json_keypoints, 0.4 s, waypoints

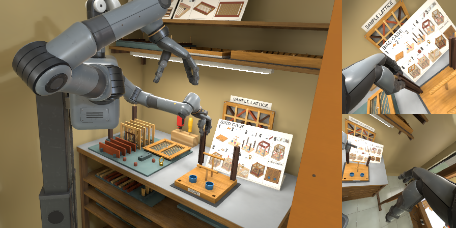R 301 -241 1441, 0 0 -100, 100 0 0, 96, tips 17 -13 122, 29 106 123, 6 107 125, -18 107 121. L 597 239 1067, 2 1 -100, -82 -57 -2, 16, tips 17 -30 123, 25 -63 124, 6 -62 124, -14 -43 56. Camera 94 -1093 1588, 22 93 -29, 98 -21 6
{"right": {"points": [300.9, -241.3, 1560.5, 242.9, -241.4, 1440.6, 358.9, -241.4, 1440.5], "thumb": [16.9, -12.7, 121.9], "index": [29.1, 106.0, 123.5], "middle": [5.6, 107.0, 124.6], "ring": [-18.0, 106.8, 121.1]}, "left": {"points": [594.8, 237.3, 1186.6, 582.5, 228.2, 1066.2, 612.3, 248.8, 1067.0], "thumb": [16.7, -29.9, 123.0], "index": [25.0, -63.4, 124.1], "middle": [5.6, -62.0, 123.7], "ring": [-13.6, -43.1, 56.0]}}

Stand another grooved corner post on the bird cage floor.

{"right": {"points": [300.4, -241.1, 1560.7, 242.4, -241.2, 1440.7, 358.4, -241.0, 1440.7], "thumb": [16.8, -12.7, 121.9], "index": [29.1, 105.9, 123.5]}, "left": {"points": [594.0, 236.8, 1179.8, 587.8, 231.8, 1059.6, 605.4, 244.0, 1060.1], "thumb": [19.4, -60.0, 111.0], "index": [24.1, -48.5, 118.9], "middle": [5.6, -46.2, 116.1], "ring": [-13.5, -43.1, 56.0]}}
